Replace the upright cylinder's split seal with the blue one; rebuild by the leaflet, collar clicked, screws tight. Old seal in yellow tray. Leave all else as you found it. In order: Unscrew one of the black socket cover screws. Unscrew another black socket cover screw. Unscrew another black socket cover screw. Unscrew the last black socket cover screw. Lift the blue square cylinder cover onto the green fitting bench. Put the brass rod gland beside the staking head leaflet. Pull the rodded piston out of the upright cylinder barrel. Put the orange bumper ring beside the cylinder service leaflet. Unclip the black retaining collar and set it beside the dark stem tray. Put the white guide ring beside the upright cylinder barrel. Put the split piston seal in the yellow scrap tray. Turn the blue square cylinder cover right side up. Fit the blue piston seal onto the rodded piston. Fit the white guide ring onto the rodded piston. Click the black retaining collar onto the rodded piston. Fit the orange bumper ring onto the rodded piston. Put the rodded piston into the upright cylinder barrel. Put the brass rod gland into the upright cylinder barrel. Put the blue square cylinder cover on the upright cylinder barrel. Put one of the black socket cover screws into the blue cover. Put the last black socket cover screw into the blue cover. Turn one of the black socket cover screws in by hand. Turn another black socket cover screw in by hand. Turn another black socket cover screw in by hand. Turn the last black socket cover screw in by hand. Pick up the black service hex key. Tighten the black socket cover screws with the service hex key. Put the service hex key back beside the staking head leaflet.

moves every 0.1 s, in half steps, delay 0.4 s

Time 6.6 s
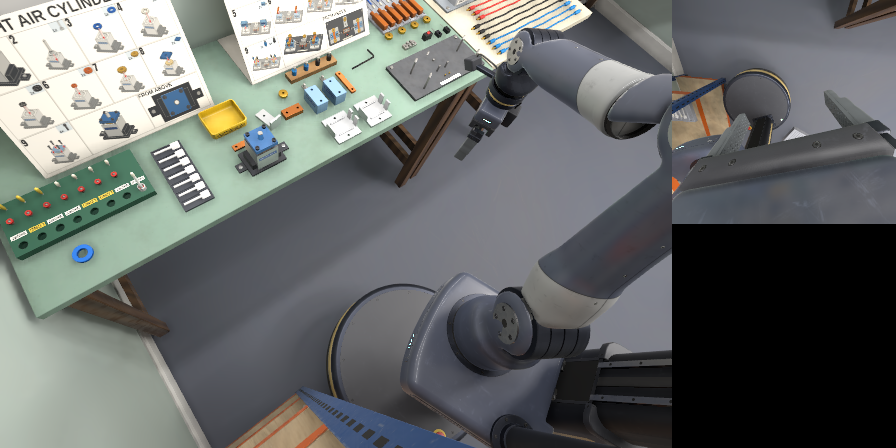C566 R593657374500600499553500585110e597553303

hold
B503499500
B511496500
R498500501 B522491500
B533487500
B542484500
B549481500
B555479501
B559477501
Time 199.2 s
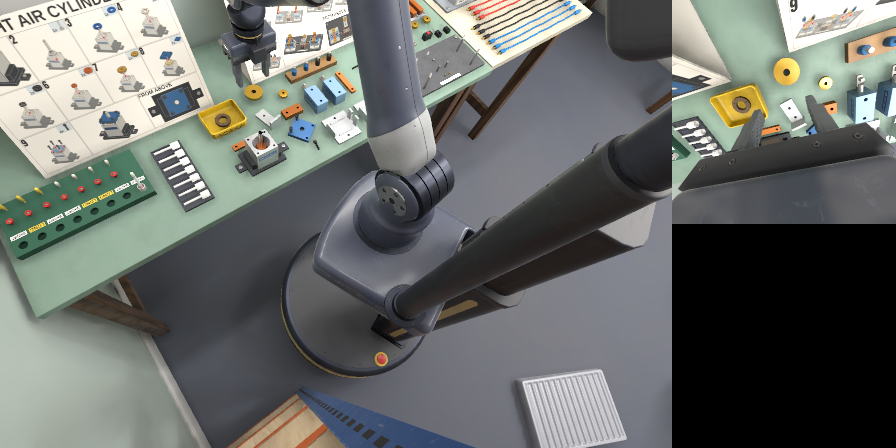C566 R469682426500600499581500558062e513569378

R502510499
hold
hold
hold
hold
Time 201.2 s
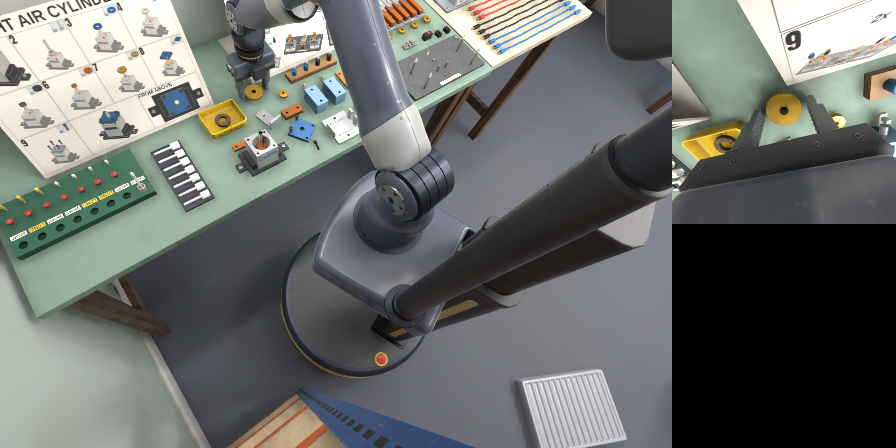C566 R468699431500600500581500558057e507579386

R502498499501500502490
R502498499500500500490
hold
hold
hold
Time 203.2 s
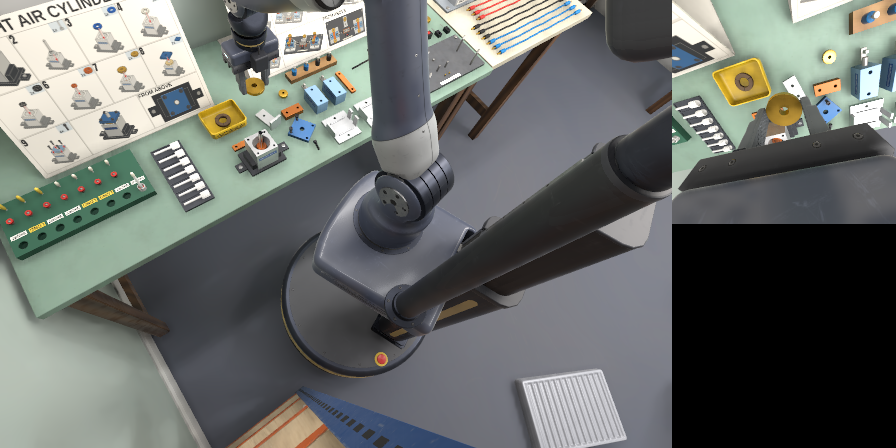C566 R473672405500600500581500558048e521558362

R510500453
R506500477
R502498489
hold
hold
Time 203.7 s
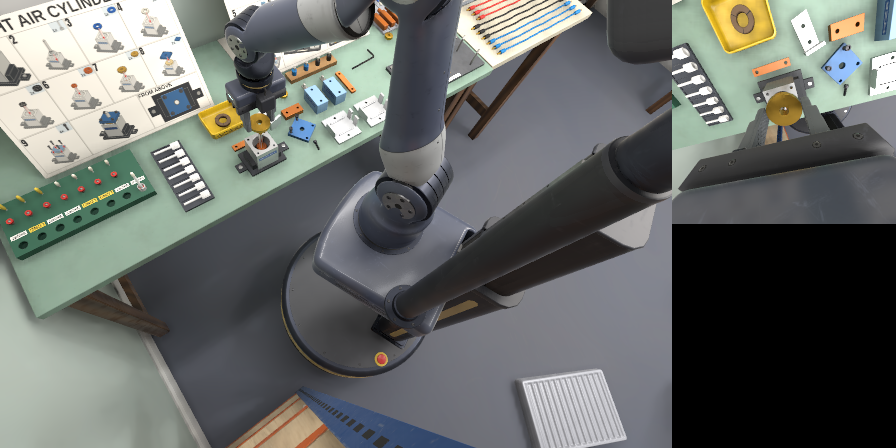C566 R477671383500600500581500558048e527553350

R502500499
hold
hold
hold
hold
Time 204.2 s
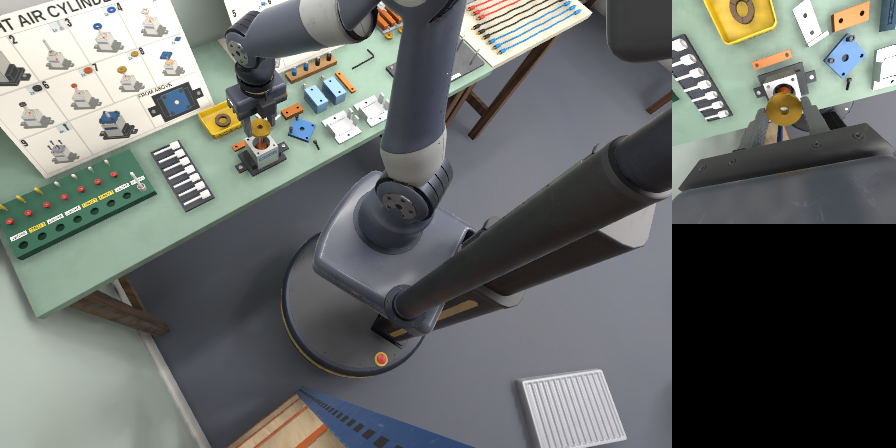C566 R478672381500600500581500558048e528552349

hold
hold
R501498502
R501500502
R501502502
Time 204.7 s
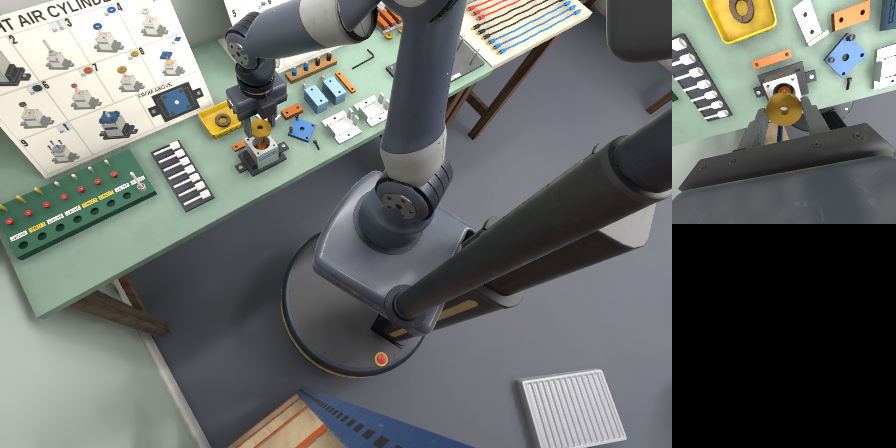C566 R478672381500600500581500558048e528552349

R501506502
R501506502
R500506500
R500506500
R502508499
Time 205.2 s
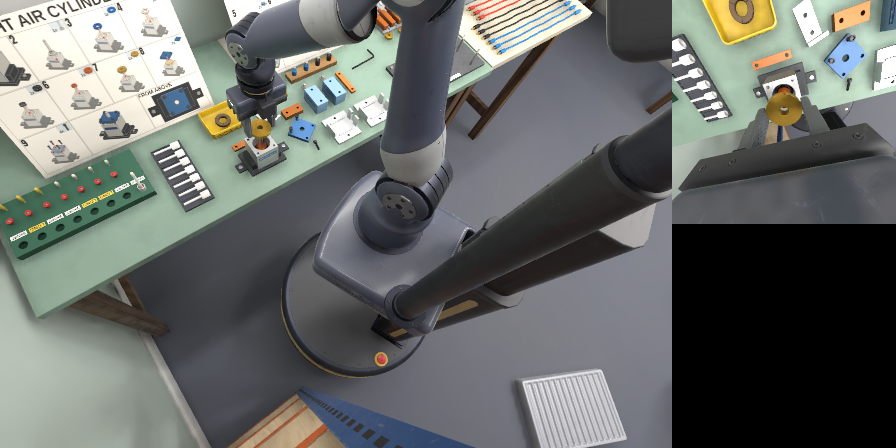C566 R478673381500600500581500558048e527553350

R503508501
hold
hold
hold
hold
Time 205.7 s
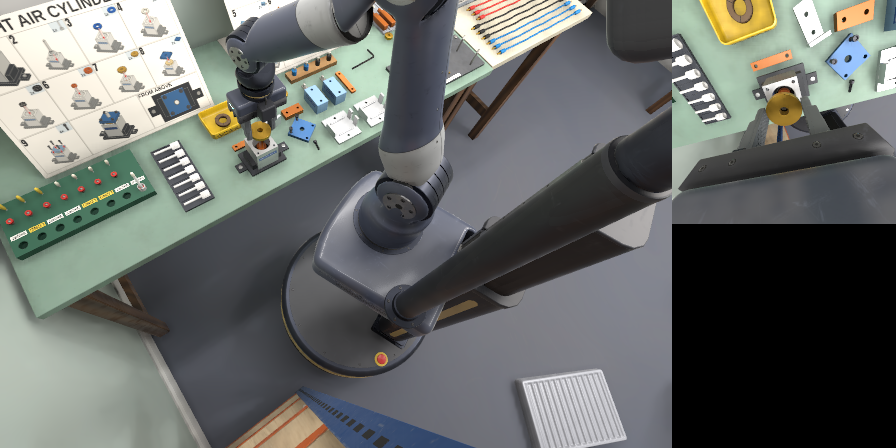C566 R477675381500600500581500558048e526553351

R500516500
R500534500
R500538500
R503532501
R503522501
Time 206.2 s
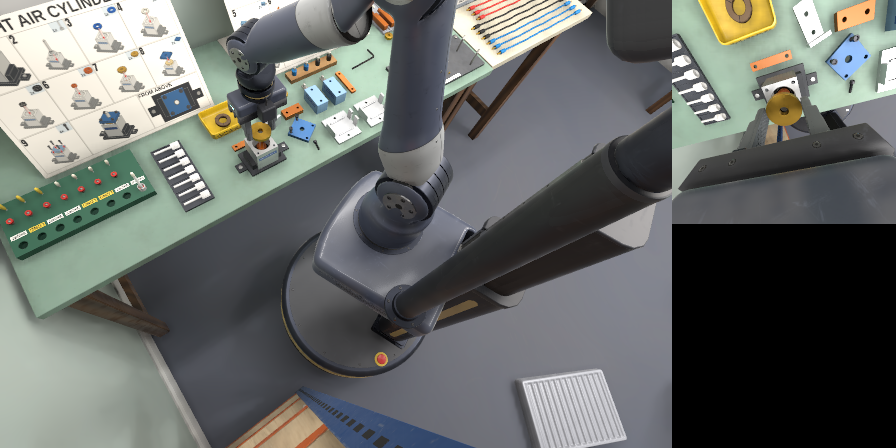C566 R477676381500600500581500558048e524554352

R500510500500500500514
hold
R502500499
R503500501
hold
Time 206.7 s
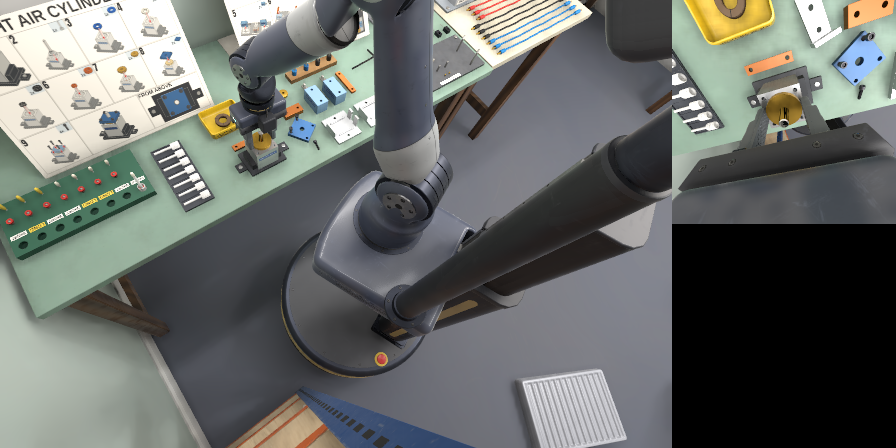C566 R477684381500600500581500558054e519556355

hold
hold
hold
hold
hold
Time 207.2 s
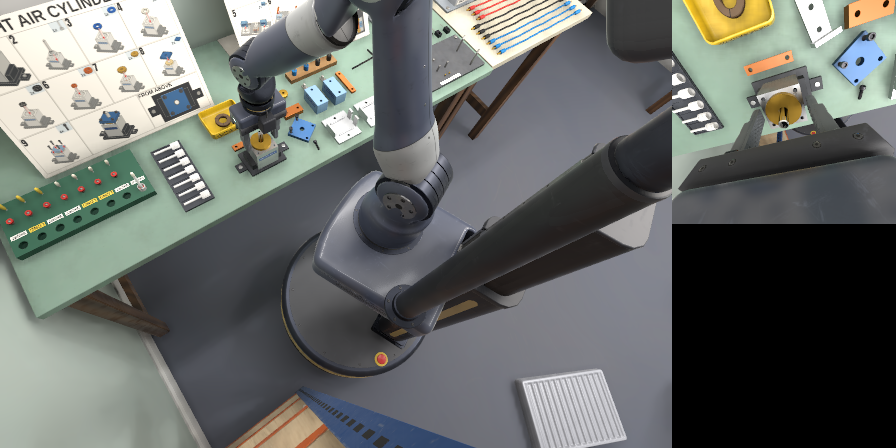C566 R478684382500600500581500558062e519556355

hold
R500484500
R503468501501500502512
R507446503501498502500
R513432508500492500500
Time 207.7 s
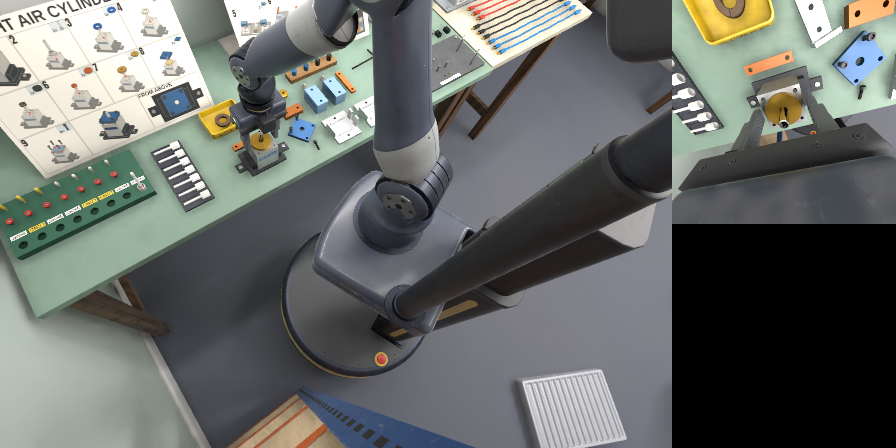C566 R478684382500600500581500558062e519556355

R529444526500480500500
R547470543500466500500
R560500556499456498500
R564524558499452498500
R561546558500454500500
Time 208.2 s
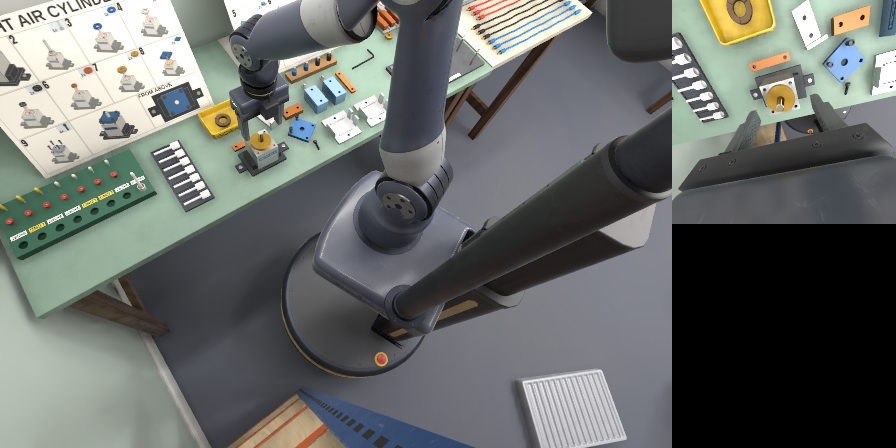C566 R480671384499600500577500564074e530552350

R555560552502458499500
R545572544502464499500
R536576534502474499500
R522560519502486499500
R509538506502494499500
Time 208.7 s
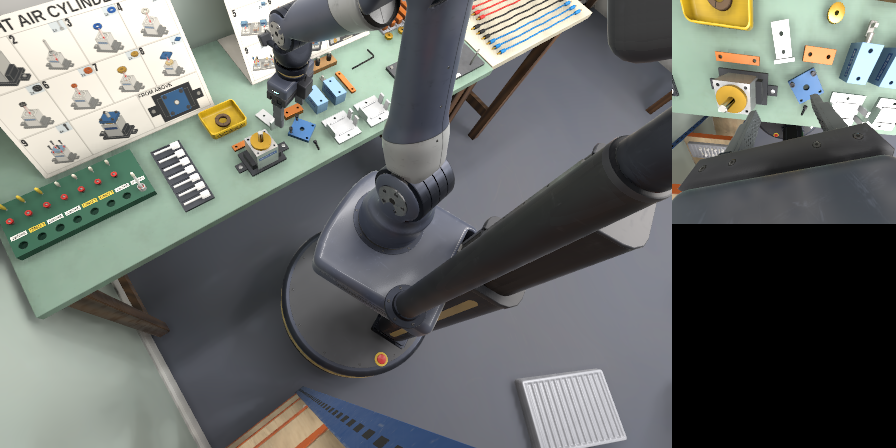C566 R496679399499600499545501589074e531554359

R503518501
R502510499
hold
R500500500
hold
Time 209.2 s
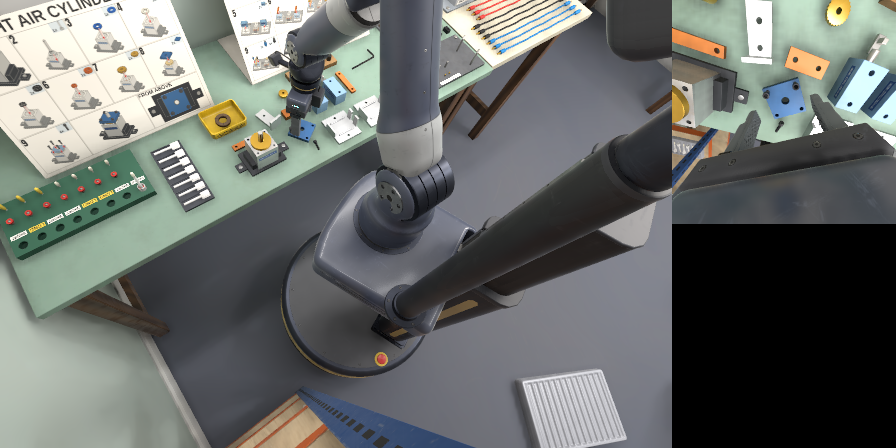C566 R501692404500600499532501595074e526559370

hold
hold
hold
hold
R501516502500498500500
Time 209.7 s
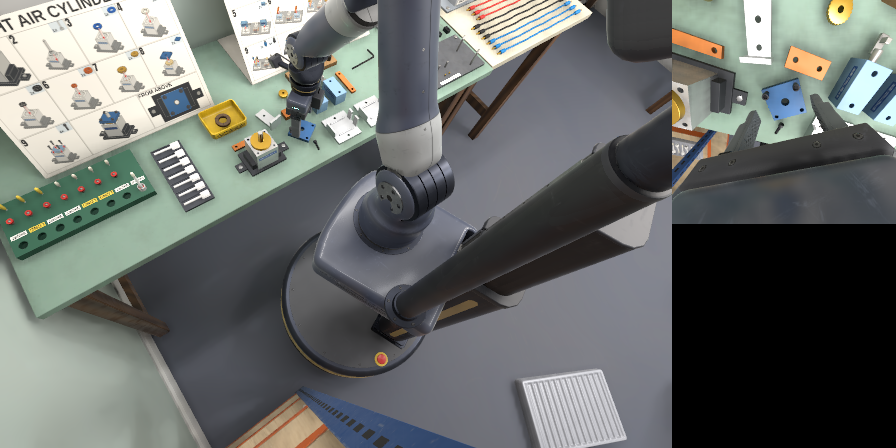C566 R501692404500600500533500595074e525560371

R502532503
R504536502501498502500
R503528501
R502520499500500500500
R500510500
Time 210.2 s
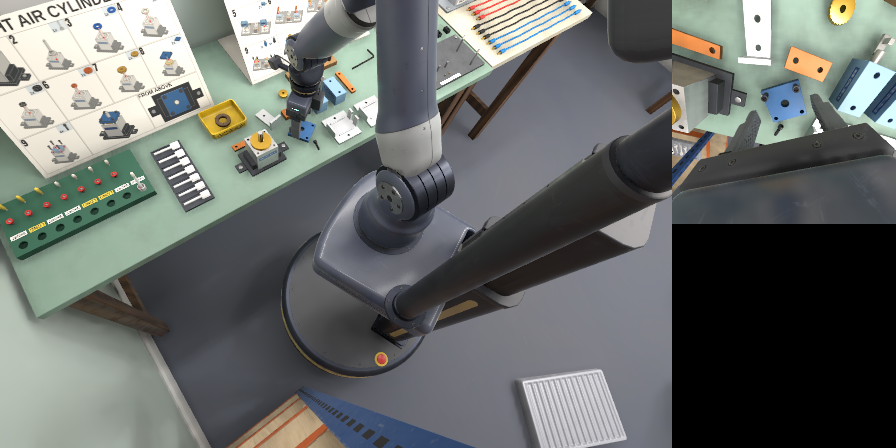C566 R501696404500600500532500595074e524562373

hold
hold
R502500499500500500460
R502500499500500500460
R502500499500500500460
